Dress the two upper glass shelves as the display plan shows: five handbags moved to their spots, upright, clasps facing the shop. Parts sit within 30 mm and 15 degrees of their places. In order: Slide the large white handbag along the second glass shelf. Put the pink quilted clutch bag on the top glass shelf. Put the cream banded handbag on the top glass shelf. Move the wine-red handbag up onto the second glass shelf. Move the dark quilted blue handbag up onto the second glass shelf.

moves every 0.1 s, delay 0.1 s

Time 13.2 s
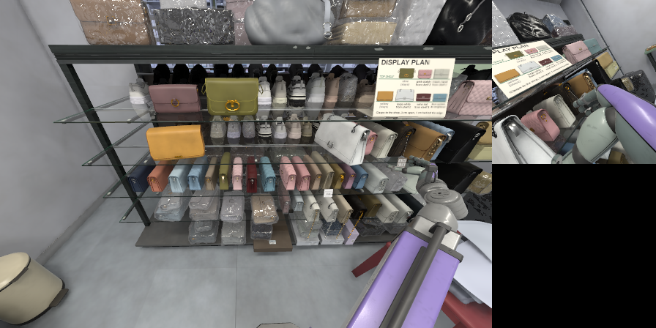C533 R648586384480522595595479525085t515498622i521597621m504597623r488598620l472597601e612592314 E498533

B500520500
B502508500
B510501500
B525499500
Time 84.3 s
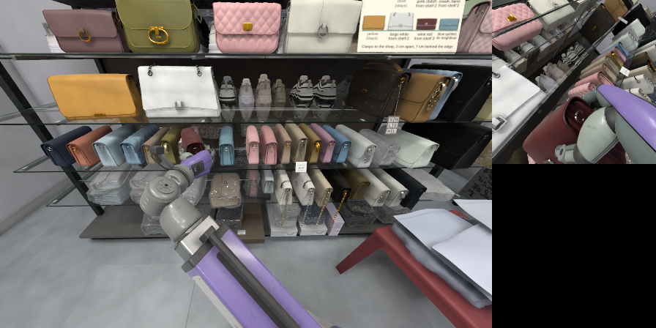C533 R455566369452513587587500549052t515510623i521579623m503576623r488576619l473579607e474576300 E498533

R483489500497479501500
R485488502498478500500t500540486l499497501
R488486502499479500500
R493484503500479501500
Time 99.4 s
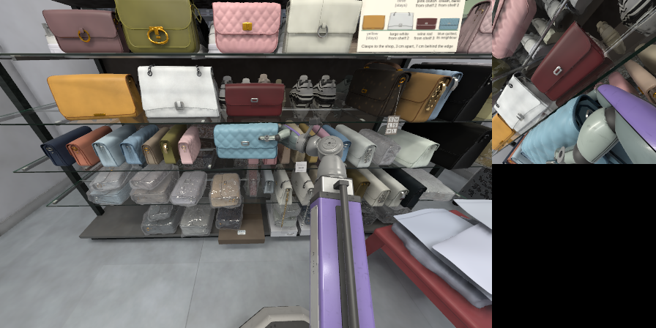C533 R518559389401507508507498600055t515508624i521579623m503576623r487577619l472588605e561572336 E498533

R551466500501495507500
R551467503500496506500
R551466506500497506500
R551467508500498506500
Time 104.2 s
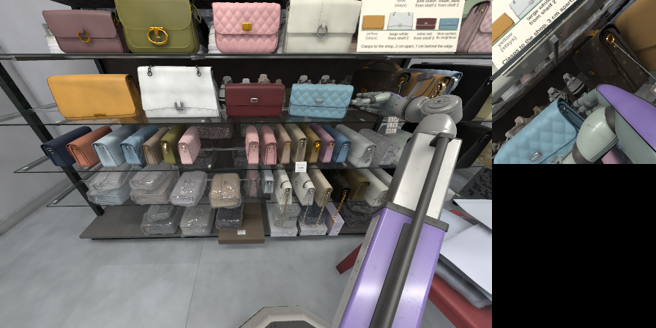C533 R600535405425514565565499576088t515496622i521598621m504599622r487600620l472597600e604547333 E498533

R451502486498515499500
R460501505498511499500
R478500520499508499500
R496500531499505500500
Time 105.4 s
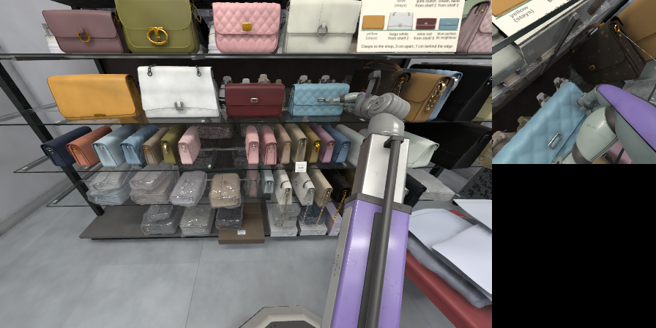C533 R587536416442517579581500559088t515496622i521598621m504599623r487600620l472597600e586547342 E498533

R500499495
R501499486
R501499473501500500500
R501500461502500501500m501500500
R501501452503499502500t500495500i500505499m501505500r501502500l500504498
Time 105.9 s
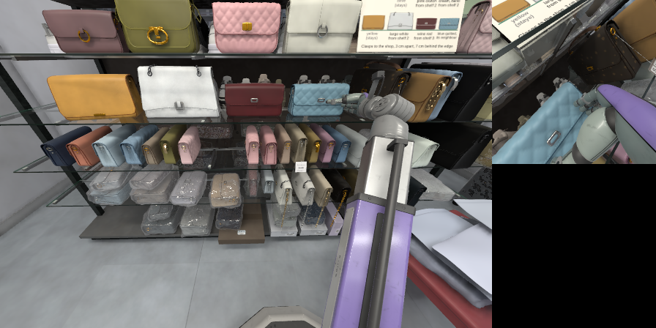C533 R587536411442517579581500559089t515496622i521598621m503600623r487600620l472597600e586547337 E498533

R502501446504498502500i500505498r500505500
R502501446504498502500r500505500
R501501450504498502500
R501500458
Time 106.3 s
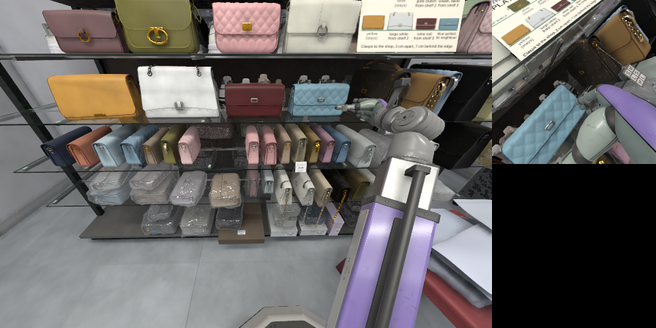C533 R588537389440511579580499560093t515491622i521603619m504604623r487605620l472601598e586553315 E498533

R501501469502499501500
R501500481
R501500491
hold
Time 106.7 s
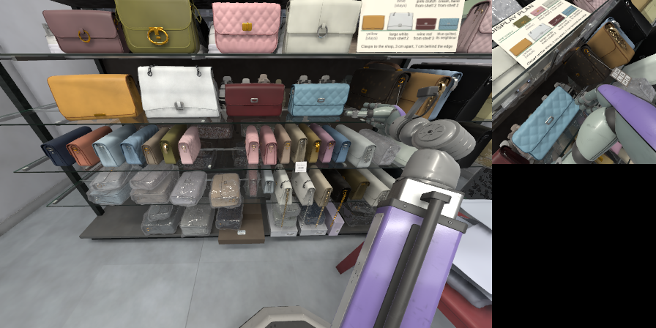C533 R588537378439508579579499561093t515490622i521603619m504604623r487605620l472601598e586554307 E498533

hold
hold
hold
hold
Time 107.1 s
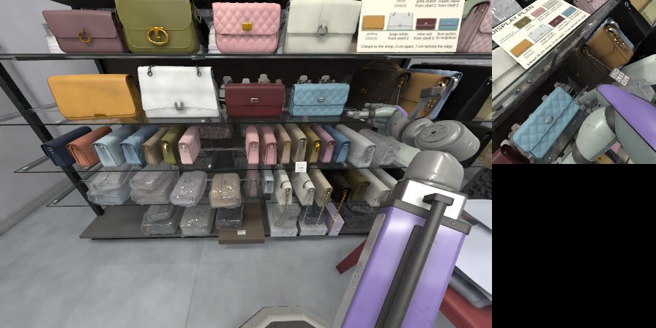C533 R588537378439508579579499561093t515490622i521603619m504604623r487605620l472601598e586554307 E498533

hold
hold
hold
hold
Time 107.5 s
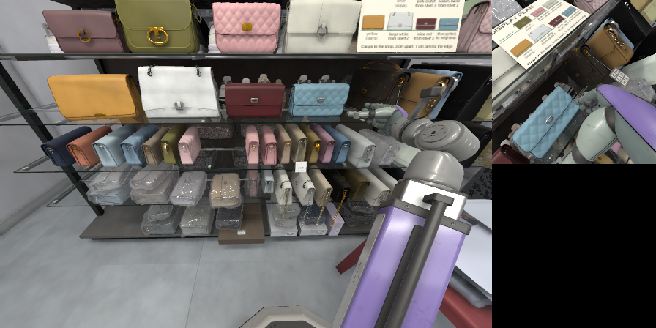C533 R588537378439508579579499561093t515490622i521603619m504604623r487605620l472601598e586554307 E498533

done
